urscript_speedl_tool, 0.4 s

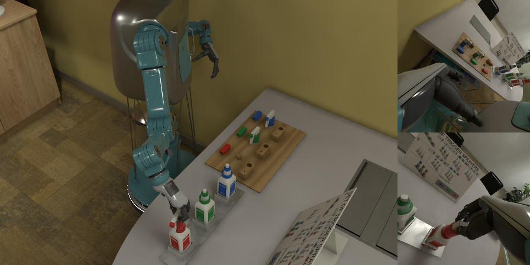R -71 1055 742, 0 100 0, 71 0 -70, 7, tips 11 35 124, 28 53 124, 6 62 126. L 17 1097 1598, -46 22 -86, -77 -58 27, 96, tips 15 12 123, 21 -106 124, 4 -106 125. Base. Camera 1281, -1 69 72, 100 1 0

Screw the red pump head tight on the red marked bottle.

speedl(in_tool([0.000, 0.002, -0.002, -0.01, 0.01, 0.99]), a=5) # right
rq_move(255) # right
set_thumb([0.009, 0.001, -0.004]) # right
set_index([0.000, 0.000, 0.000]) # right
set_middle([-0.001, -0.009, -0.007]) # right
speedl(in_tool([0.000, 0.000, 0.000, 0.00, 0.00, 0.00]), a=5) # left
rq_move(0) # left
set_thumb([0.000, 0.000, 0.000]) # left
set_index([0.000, 0.000, 0.000]) # left
set_middle([0.000, 0.000, 0.000]) # left
set_base([0.000, 0.000, 0.000])
